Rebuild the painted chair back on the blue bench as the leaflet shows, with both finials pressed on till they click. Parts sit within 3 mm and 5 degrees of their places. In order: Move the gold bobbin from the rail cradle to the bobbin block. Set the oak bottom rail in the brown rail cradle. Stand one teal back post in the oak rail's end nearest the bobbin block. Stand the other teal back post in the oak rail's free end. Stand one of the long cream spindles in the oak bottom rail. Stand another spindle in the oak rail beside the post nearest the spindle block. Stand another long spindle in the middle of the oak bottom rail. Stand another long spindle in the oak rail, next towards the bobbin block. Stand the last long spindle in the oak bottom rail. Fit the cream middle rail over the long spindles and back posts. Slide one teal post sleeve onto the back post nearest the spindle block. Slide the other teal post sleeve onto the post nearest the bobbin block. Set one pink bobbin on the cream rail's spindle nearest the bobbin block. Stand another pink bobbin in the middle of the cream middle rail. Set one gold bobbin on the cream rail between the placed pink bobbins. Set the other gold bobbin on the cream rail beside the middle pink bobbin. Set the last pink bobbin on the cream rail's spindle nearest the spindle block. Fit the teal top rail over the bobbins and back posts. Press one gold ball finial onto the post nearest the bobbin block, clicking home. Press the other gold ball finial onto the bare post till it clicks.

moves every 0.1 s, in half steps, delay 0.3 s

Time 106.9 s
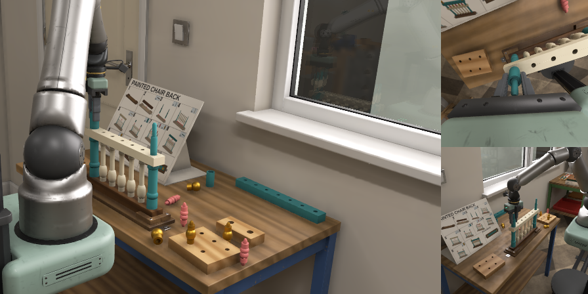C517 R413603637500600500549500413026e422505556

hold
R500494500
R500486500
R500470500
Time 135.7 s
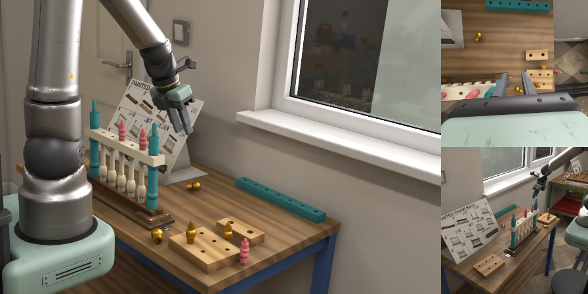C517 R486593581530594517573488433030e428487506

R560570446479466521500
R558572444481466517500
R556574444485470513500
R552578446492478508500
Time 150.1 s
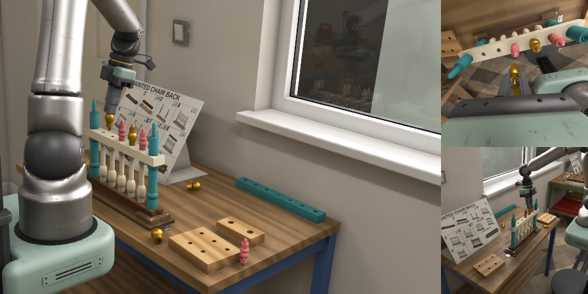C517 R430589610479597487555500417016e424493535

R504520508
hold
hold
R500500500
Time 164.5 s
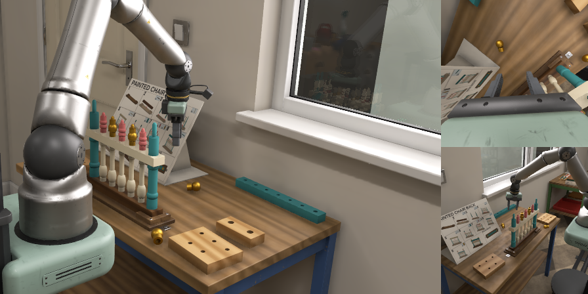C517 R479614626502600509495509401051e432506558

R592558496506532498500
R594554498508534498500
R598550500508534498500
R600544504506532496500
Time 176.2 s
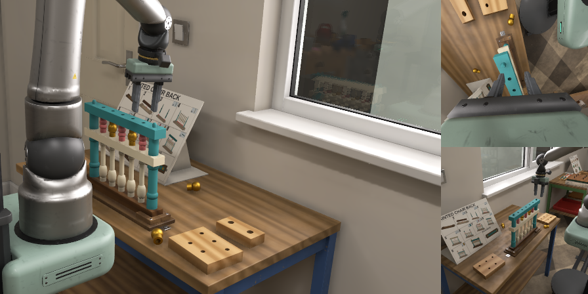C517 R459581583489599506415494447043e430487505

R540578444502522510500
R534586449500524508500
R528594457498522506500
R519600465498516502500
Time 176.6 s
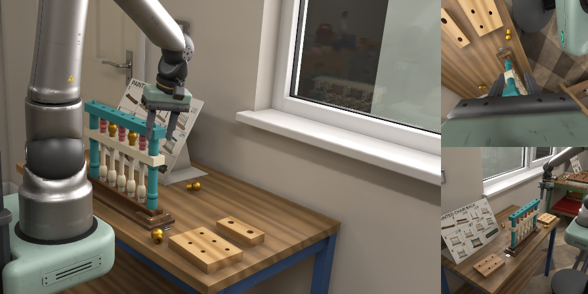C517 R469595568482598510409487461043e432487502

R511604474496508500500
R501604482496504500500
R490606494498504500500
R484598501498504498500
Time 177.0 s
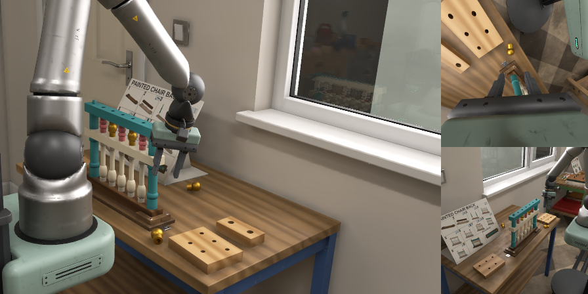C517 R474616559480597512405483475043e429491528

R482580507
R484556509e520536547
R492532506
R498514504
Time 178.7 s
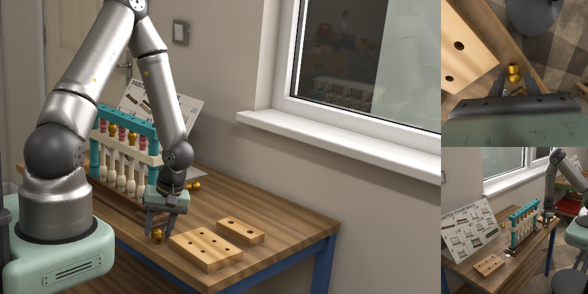C517 R471655559481598510404483478043e448515564

R500500500500500500490
R500498500500500500490
R500494500500500500490
R500486500
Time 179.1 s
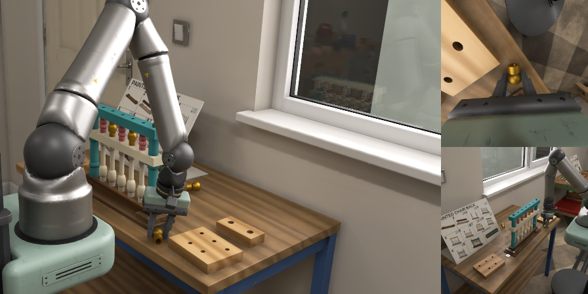C517 R471656559481598510404483478030e448515564

R500466500502500502500
R500446502506498504500
R498420506522494509500
R496400510537488517500e500436406
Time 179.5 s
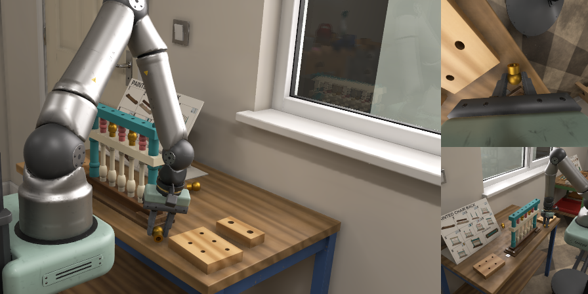C517 R471653559480598510404483478030e447514563

R494390512547484526500e512448406
R495386516553484530500e521464419
R499384518555486532500
R501384518557486532500
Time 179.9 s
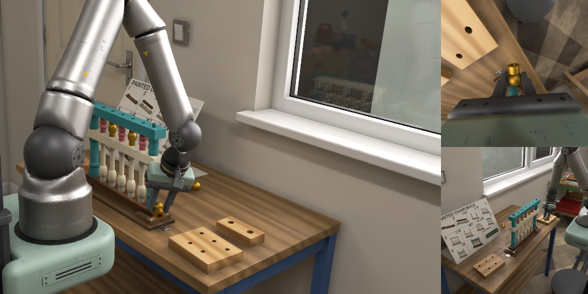C517 R470634560470591528407480468030e445502548

R505384520559488530500
R505382520561490526500
R497382530563490525500
R488386544563488523500
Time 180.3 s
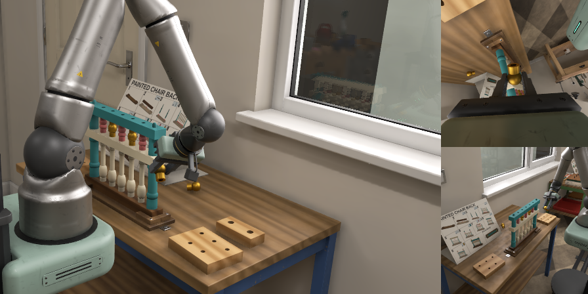C517 R470609564448564556417477449030e449496533

R477404563561488522500
R471426577555490520500
R473460575537492516500
R480488561520496509500e517516527
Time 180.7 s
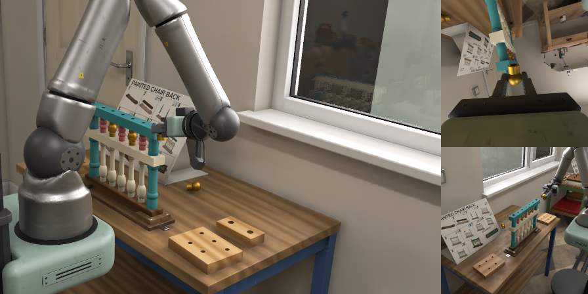C517 R468584572435524572425490435030e454496528

R488506538510500504500e515512515
R495512514
hold
hold
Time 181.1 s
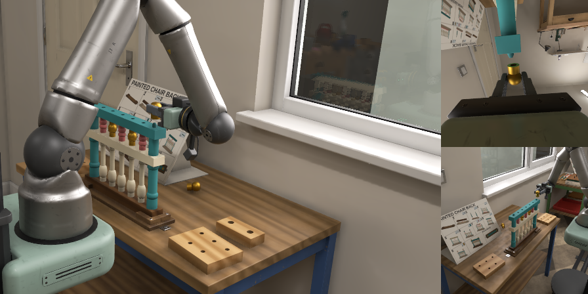C517 R463577586430501571429500430030e457499534

hold
R500506500
R500512502
R500514502
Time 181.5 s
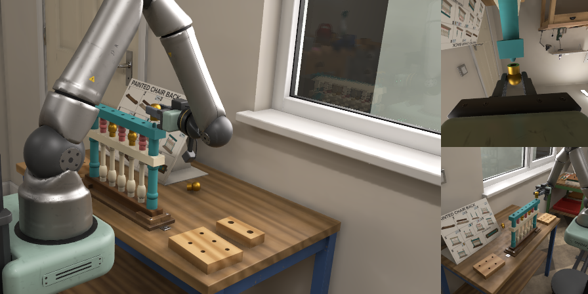C517 R463578587430500572428500430030e459500535

R500512500e514506501
R500510500e516504495
R500510500e514504497
R498510500e510506500
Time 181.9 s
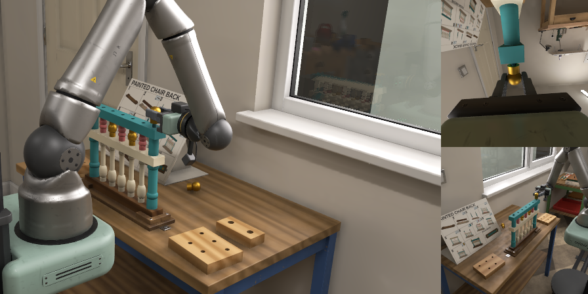C517 R463581587430500572428500430030e460502537

R500510500e508508504
R500510500
R500512500500500500500
R500514500
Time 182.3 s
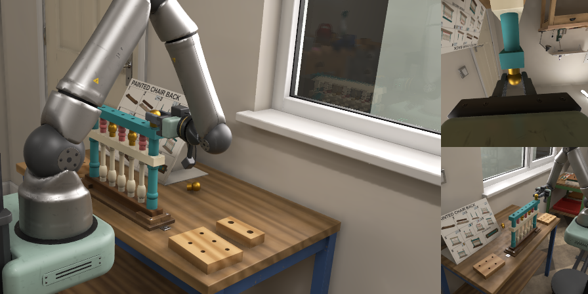C517 R463583587430500572428500430030e463502536

R500516500
hold
hold
hold
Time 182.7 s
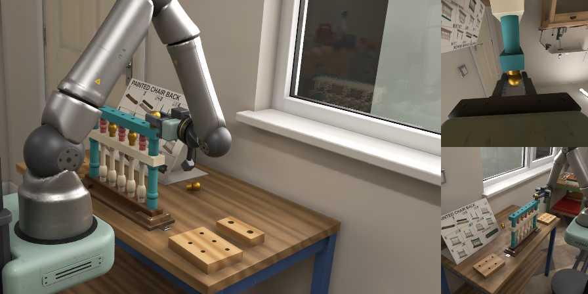C517 R463583587430498572428501430031e464504537

R500506502
R500502502496500498510
R500502500
hold
hold
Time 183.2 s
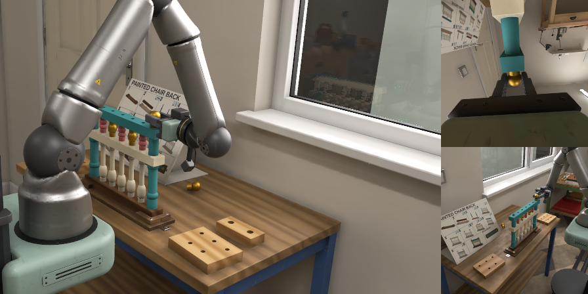C517 R463584587430498572428501430030e464504537

hold
R506500494
R515500487
R525500475e519502483
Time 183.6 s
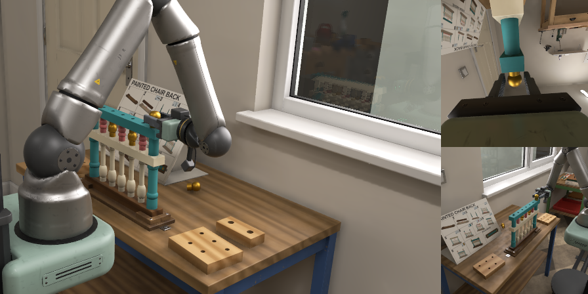C517 R463584587430499572428500430040e464504537

R533500471500498500503e527504475
R545502482498498498500e529508479
R554508500496494494500e533514485
R563526523491486486500e534524505
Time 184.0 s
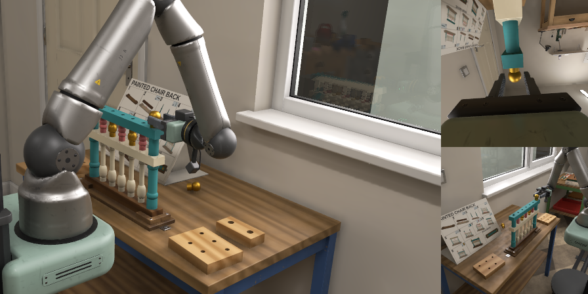C517 R466584583430499572428500430040e466504535

R568544543487478475500
R552560560485474465500
R533568569484472461500
R519574575484472459500
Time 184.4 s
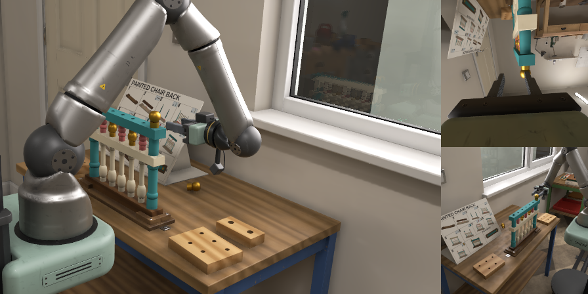C517 R479588585425509566434502425043e473507533

R511576578486474457500
R505574578486474455500
R503572580486474455500
R505570580484476455500
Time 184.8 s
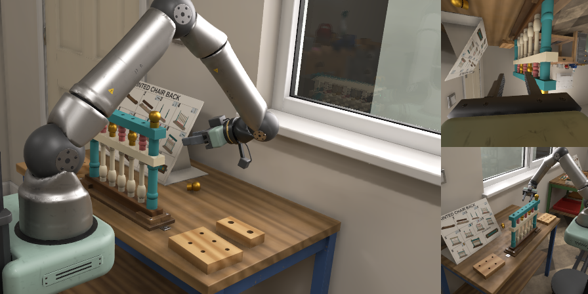C517 R486603600420538545454509412043e476515545

R507570580484476455500
R507568580484474457500e459552576
R509568580484474457500
R509568580488474459500
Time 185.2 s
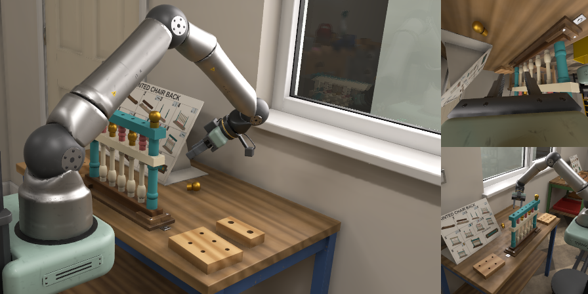C517 R488619617430568524476509403043e471523559

R511568576492476462500
R511568565493482472500
R506562548497490484500
R505546524500496492500
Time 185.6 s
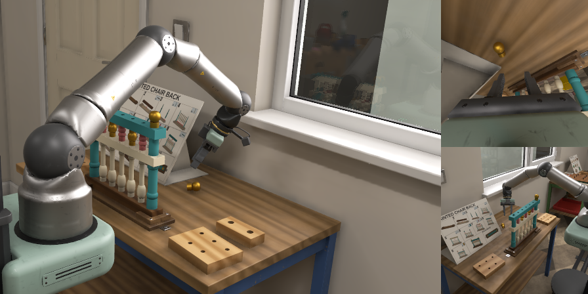C517 R490634635452588503498503400043e464537575

R502526508
R500510500
hold
hold
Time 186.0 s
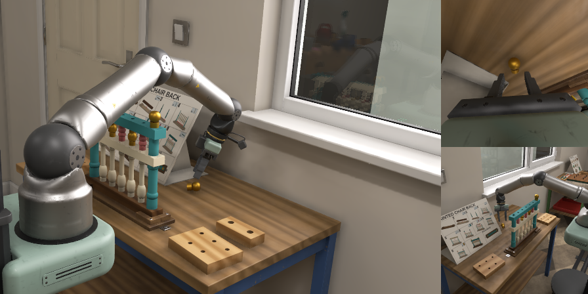C517 R492645644462592498505500400043e461550583

hold
R500510500
R500522500
R500536500500502500500
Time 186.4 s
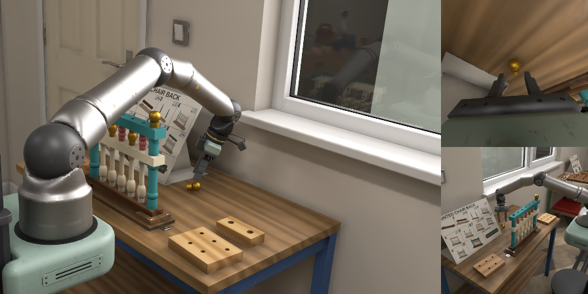C517 R492646644462592498505500400043e462551583

R500542500
R500538500
R500528500
R500514500
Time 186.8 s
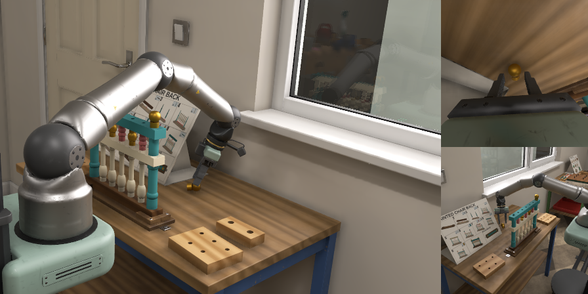C517 R492651644462592499505500400043e462554584

R500504500500500500460
R500500500500500500460
R500500500500500500461
hold
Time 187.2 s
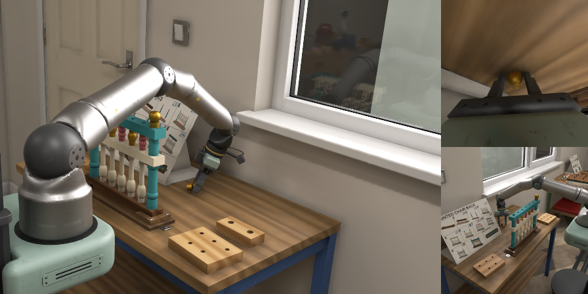C517 R492657644462592499504500400043e463557584

R500498500
R500494500
R500486500
R498470500
R494454498500500498500
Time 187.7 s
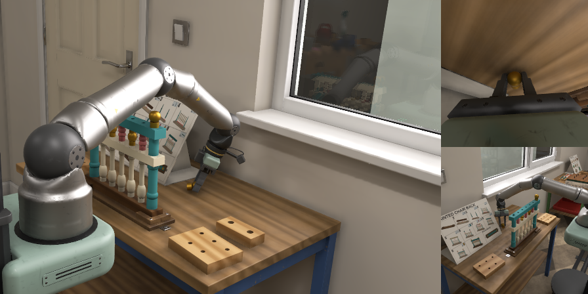C517 R492656644462592499504500400030e463557584

R480436495498502490500
R462422494499502480500
R446418494499502470500e398400486
R438424494500502462500e379406479
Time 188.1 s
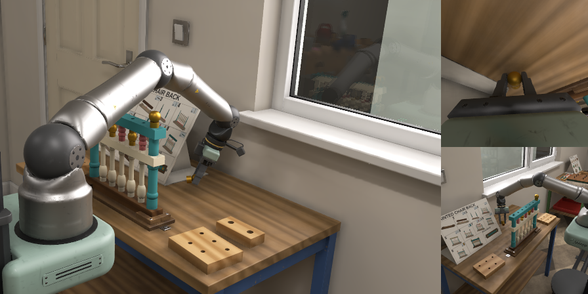C517 R491649643463593499504500400030e462552583

R434426495500502458500e375418473
R434424495500502458500
R434424499500504458500
R436424501500504456500
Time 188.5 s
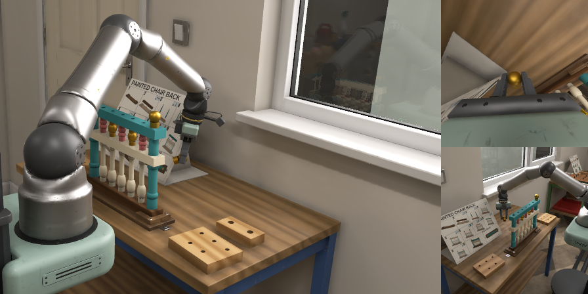C517 R478631642487599499502500400030e442532580

R436422501498502456500
R434420501498500456500
R434420501500500454500
R432422499500500452500
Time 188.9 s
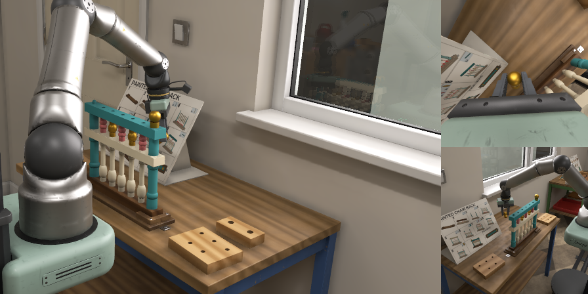C517 R464614642519598499500500400030e415519572

R430424499500500452500e391522464
R424428499500500452500
R420432495500500452500
R416438491500500452500
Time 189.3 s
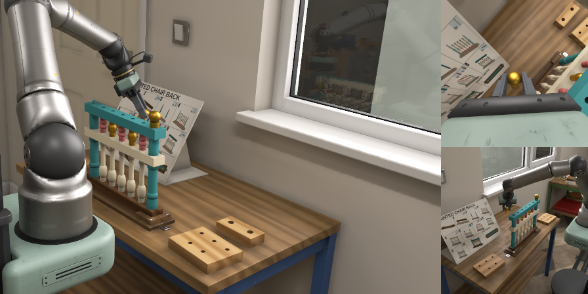C517 R449597642551586499499500400030e392517563

R410450486500500456500
R409462484500500462500
R423480485499502476500
R442496488498502488500e484508487
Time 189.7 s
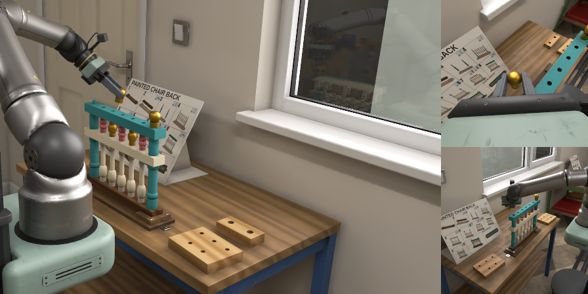C517 R431582640578563500500500400030e371524555

R468506493e500496496
R490510496
R498508500
R500504500
